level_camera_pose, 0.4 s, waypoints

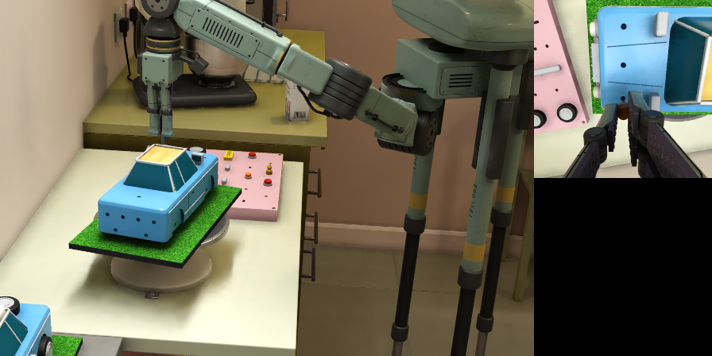R -172 566 1609, 0 100 0, -27 0 -96, 10. Base. Camera 1662, 2 38 92, 100 -5 0
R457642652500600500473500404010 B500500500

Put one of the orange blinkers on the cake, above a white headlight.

R457643652500600500473500404000
